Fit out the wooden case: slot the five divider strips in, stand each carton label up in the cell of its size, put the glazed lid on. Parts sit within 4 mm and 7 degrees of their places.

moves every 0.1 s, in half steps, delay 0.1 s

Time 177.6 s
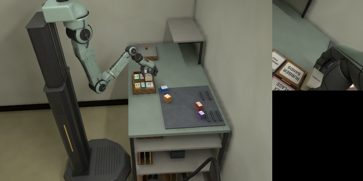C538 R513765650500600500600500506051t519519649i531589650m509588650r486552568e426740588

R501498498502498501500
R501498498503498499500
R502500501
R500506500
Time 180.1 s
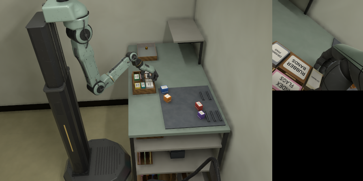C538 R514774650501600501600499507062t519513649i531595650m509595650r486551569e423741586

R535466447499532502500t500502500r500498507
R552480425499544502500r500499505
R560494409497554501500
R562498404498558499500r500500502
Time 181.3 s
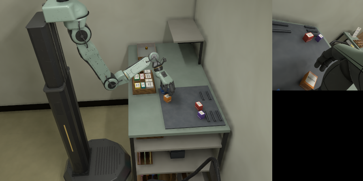C538 R544769601499600501560501420063t519515649i531597650m509597650r486548579e446736591

hold
R500500500500500500500
R500500500
hold
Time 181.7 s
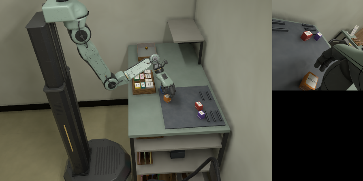C538 R545772600500600500558500418063t519515649i531597650m509597650r486548579e446736591

hold
R500514500t500502500i500498500m499498500
R500528500t500505500i500495500m499495500
R500532500
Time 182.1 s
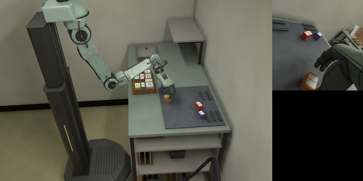C538 R545773600500600500558500418063t519515649i531597650m509597650r486548579e446736591

R502526501t500505500i500494500m500495500
R500514500t500504500i500494500m500495500
Rt500504500i500494500m500495500
Rt500504500i500494500m500495500
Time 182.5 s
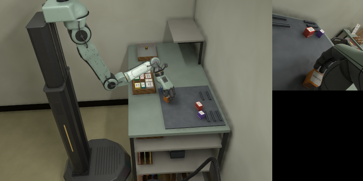C538 R545779600500600500558500418049t519521649i531588650m508590650r486548579e445736590

Rt500504500i500494500m500495500
Rt500504500i500493500m500495500
Rt500505500i500498500m500495500
Rt500501500i500497500m501500500
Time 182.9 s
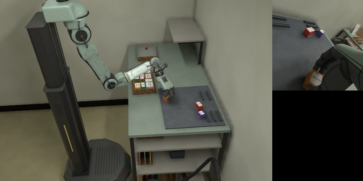C538 R545779600500600500558500418040t519524649i531583651m508584650r486548579e445736590

Rt500505499i499496499m500499499r500500499
Rt501509498i499494498m500497498r500500496
R500498500
R500478500t501510499i500494499r500500496
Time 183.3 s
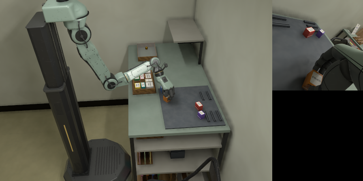C538 R545779600500600500558500418039t519524649i531582650m508584649r486548578e445736590

R500452500500498500500m500497500r500500497
R499434502r500500497
R493430506500496500500r500501497
R469442527500484500500m500496499r500501497
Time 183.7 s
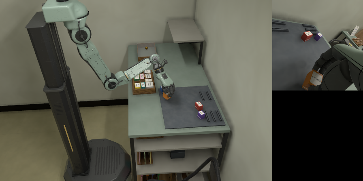C538 R545770600500600500559500419039t519525649i531582651m508584650r486548573e447735591

R440460550499470502500
R423480567499460502500r500501497
R414496574500456500500
R412502576500454500500
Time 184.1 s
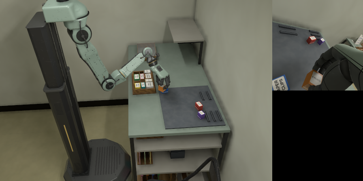C538 R534760610500600500574500432039t519525649i531582651m508584650r486550570e439738591

R414502574501454503500r500502498
R414504574501456503500
R412504576502454501500
R412502576502454501500
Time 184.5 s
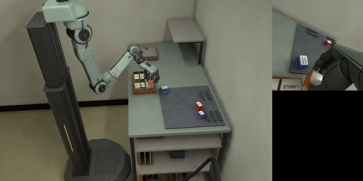C538 R513760629501600499594499465039t519525649i531582651m508584650r486552567e422741584

R414502574501456503500
R423506569501458503500
R433512558501464503500
R453522540501476503500t502509499
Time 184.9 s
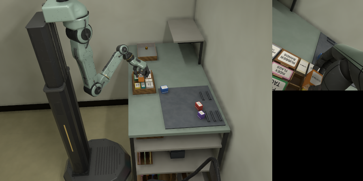C538 R497760643501600499600499493039t519525649i531582651m508584650r486552567e418741581

R475528521502486501500
R490520509
hold
hold
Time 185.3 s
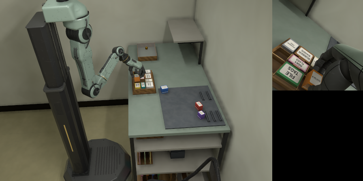C538 R490765649501600500600499505039t520525649i531582651m508583650r486552567e415741577

hold
R500500500501502503500
R500498500501506503500
R500498500499506502500
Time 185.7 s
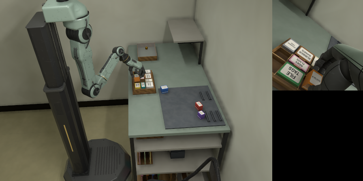C538 R490765649500600500600500504039t520525649i531582651m508583650r486552567e415741578

hold
R500506500
R500512500
R501518498
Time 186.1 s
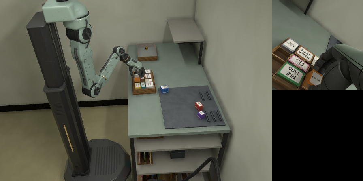C538 R490766649499600500600501502039t520525649i531582651m508583650r486552567e416741578

R501522498
R500530500
R500532500
R500520500
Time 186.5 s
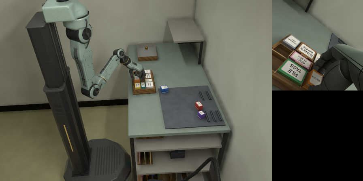C538 R490772649499600500600501502039t520525649i531582651m508583650r486552567e414741576

hold
R500500500
hold
Rt501507499i499496499m500498499
R500502500t500502500i500499500m500499500
Rt500499500i500501500m500501500
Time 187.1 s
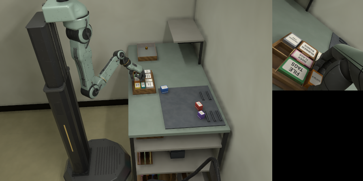C538 R491774649499600500600501502039t520525649i531582651m508584650r486552567e414741576

R500502500
Rt500499500i500501500m500501500
Ri500501500m500501500
R500496500t500497500i500503500m500503500
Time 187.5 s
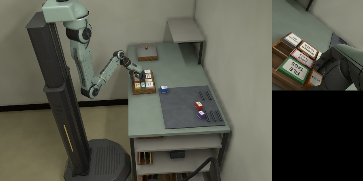C538 R491774649499600500600501502042t520523649i531584651m508585650r486552567e414741576

R505480498500496500500t500495500i500508500m500506500r500498503
R513464494500488500500t500493499i500511499m500509500r500497507
R528470487500472500500t500492499i499511499m500510500r500497508
R545486483500456500500t500496500r500498508
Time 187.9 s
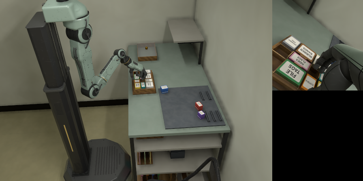C538 R494768647499600500599501514059t520516649i531594650m509594650r486549573e414741576

R551494479500450500500t500499500r500500506
R551496479501450498500r500500504
R551498479501450498500
R551498479501450498500
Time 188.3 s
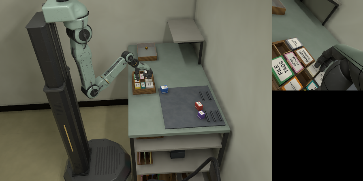C538 R505767643499600500587501550064t520515649i531598650m509597650r486548579e416741578

R551500479500448500500
R553498477500446500500
R556498476501446498500
R556498476501446498500
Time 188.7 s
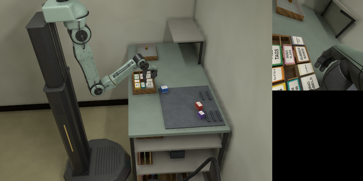C538 R515767638499600500563501577064t520515649i530598650m509597650r486548579e424741582

R556498476500444500500
R558498477500444500500
R558498477500444500500
R556498476500444500500
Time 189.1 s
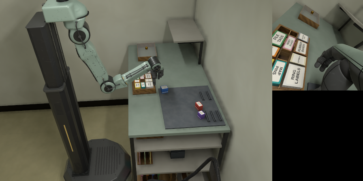C538 R529767632500600500520500598064t520515649i530598650m509597650r486548579e448736585

R553500477500446500500
R548504480498450499500
R540512485498462499500
R524526492500478500500
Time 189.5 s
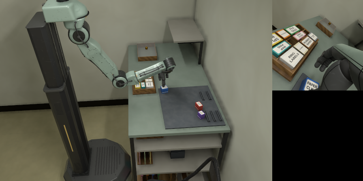C538 R540768628500600500483500599064t520515649i530598650m509597650r486548579e467727586

R510528495500490500500
R503514499
R500502500
hold
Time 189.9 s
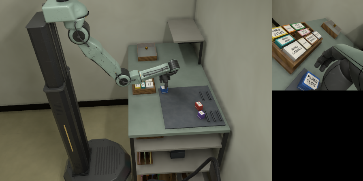C538 R541772627500600500478500598064t520515649i530598650m509597650r486548579e469726586

hold
R501514498t500502500i500499500m500498500
R499526497501498498500t500505500i500495500m500495500
R499530497t500505500m500495500
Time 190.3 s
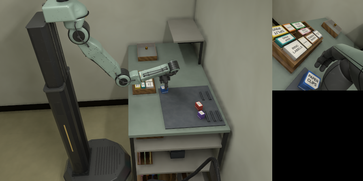C538 R541775627500600500478500598060t520517649i530596650m509596650r486548579e469726586

R501524498t500504500i500495500m500494500
R500514500t500504500i500495500m500494500
Rt500504500i500495500m500494500
Rt500504500i500495500m500494500
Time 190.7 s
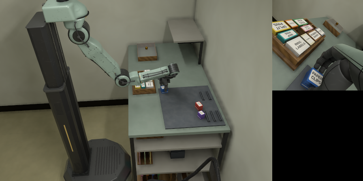C538 R541779627500600500478500597048t520522649i530590650m508588650r486548579e468726586

Rt500504500i500495500m500494500
Rt500504500i500496500m500494500
Rt500504500i500496500m500499500
Rt499500500i500495500
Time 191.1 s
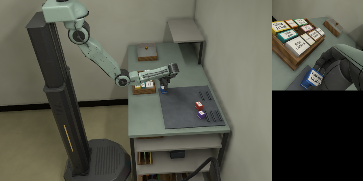C538 R541778627500600500478500597041t520524649i530585650m509583651r486548579e468726586

Rt500502499i501500500m500498499
Rt500506499i500499500m500495499r500500499
R500496500t501510498i500498499m499494498r500500496
R500478500i499497499
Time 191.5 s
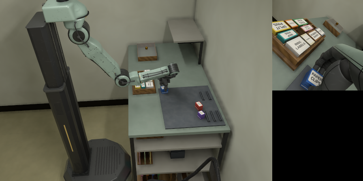C538 R541778627500600500478500597040t520525649i531584650m509583650r486548579e468726586

R500454500r500500496
R500436500500502500500r500500497
R496430505499506502500r500500497
R476442525499522502500r500501497
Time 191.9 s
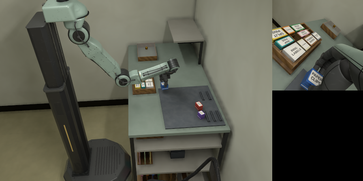C538 R541766627500600500480500598039t520525648i530584650m508583650r486548573e469726586

R455460545500540500500r500501497
R440480556500552500500
R436494561500556500500r500501497
R438502562500556500500
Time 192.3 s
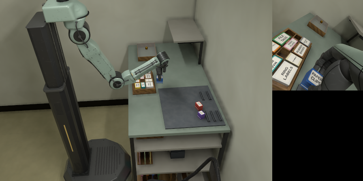C538 R530760639501600499516501599039t520525648i530584650m508583650r486550570e452734588

R439502560502556501500
R439502560502558501500r500502498
R439500560502556501500
R442500557500554500500
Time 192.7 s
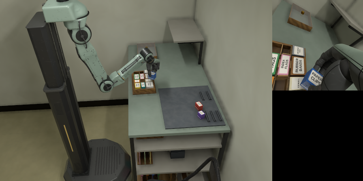C538 R518760651500600499552501585039t520525648i530584650m508583650r486551568e438738588

R445500556500552500500
R445502556502552501500
R445502556503552499500
R445500554500550500500
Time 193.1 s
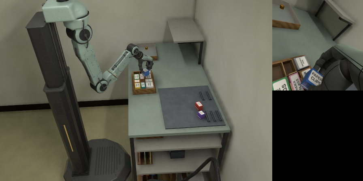C538 R504761665500600500584500554039t520525648i530584650m508583650r486552567e426740589

R445500554500550500500
R447502555500550500500
R450504552502548501500
R458510542502540501500
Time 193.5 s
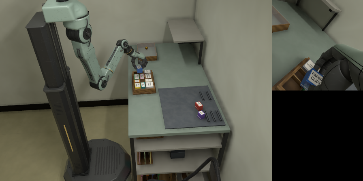C538 R494761676500600500597500523039t520525648i530584650m508583650r486552567e426739595

R473522526499524502500
R487524512499512502500
R497514503
hold
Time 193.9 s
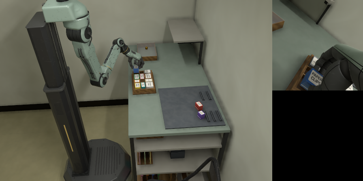C538 R488765681500600500600500506039t520525648i530584650m508583650r486552567e426738601

hold
hold
R500498500500496500500
R500498500500494500500
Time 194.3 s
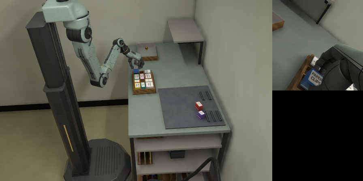C538 R489765681500600500600500507039t520525648i530584650m508583650r486552567e426738601

R501500498500494500500
R501502498501496498500t499508499i500496499m501495499
R500506500
R500512500
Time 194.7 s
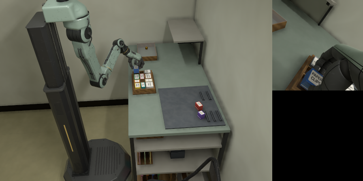C538 R489766681501600500599499510039t519525649i531583649m509583650r486552567e425739599

R500518500
R500522500
R500528500
R500534500
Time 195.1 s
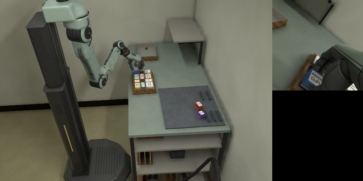C538 R489770681501600500599499510039t519525649i531583649m509583650r486552567e425739599

R500532500
R500528500t503509499i499498500
R499518502
hold
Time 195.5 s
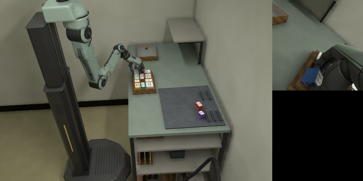C538 R489776680501600500600499510039t518525649i530583649m509583650r486552567e424739597

hold
hold
R501486503
R501470503
R499462502
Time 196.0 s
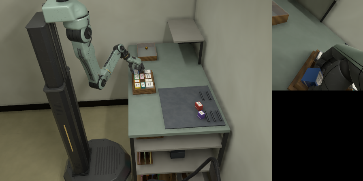C538 R489775680501600500599499510039t519525649i530584650m509583650r486552567e424739597

R500462500
R500464500
R500468500
R500480500
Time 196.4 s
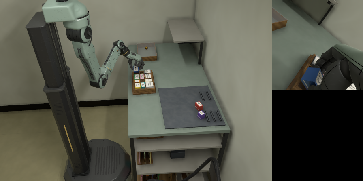C538 R489766681501600500599499510039t520525649i530584650m509583650r486552567e425739600

hold
hold
R499500502494500500500
R500502504487500499500
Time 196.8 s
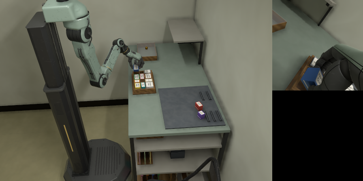C538 R489765680501600500599499510039t520525649i530584650m509583650r486552567e425738601

R500502504485500501500
R500502504485500501500
R499502504485500499500
R499502502485498499500
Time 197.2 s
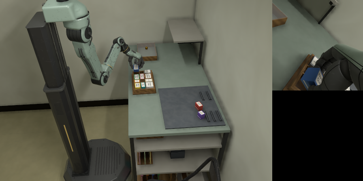C538 R489765681501599488599500510039t520525649i530584650m509583650r486552567e427737606

R499502502485498501500
R500504504485500501500
R500504504485500499500
R499502504485500499500
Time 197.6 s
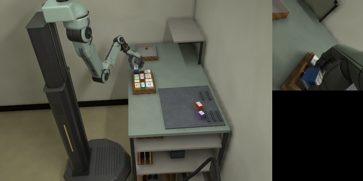C538 R489766681501597477599502510039t520525649i530584650m509583650r486552567e428735611

R499502504485500499500
R500502504485500499500
R501504503485498501500
R499502504485498501500
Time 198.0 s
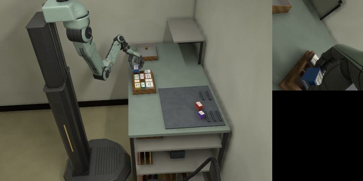C538 R489766681502595467599502510039t520525649i530584650m509583650r486552567e429733615

R499502504485500499500
R499502504485500499500
R499504502485500499500
R501504503485498499500
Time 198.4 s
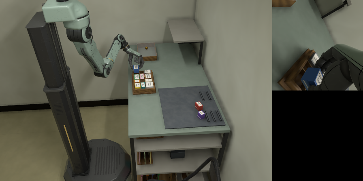C538 R488767682502589455599503511039t520525649i530584650m509583650r486552567e430730621

R500504504485498499500
R499504504485500501500
R499502504485500499500
R499502502487500499500
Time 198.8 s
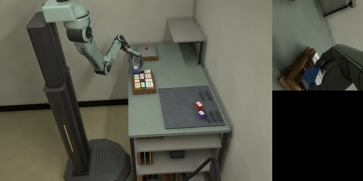C538 R489768682503584445599504511039t520525649i530584650m509583650r486552567e431728626

hold
hold
hold
hold
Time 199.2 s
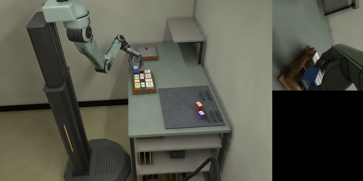C538 R488768682503581442599504511039t520525649i530584650m509583650r486552567e431727628

hold
hold
R501502498
hold
hold
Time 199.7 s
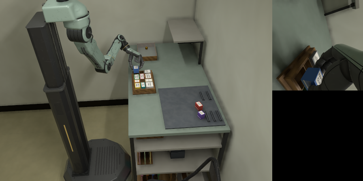C538 R488768682503581442599504511039t520525649i530584650m509583650r486552567e431727627

hold
R501498503
R501498503497500501500
R499504502
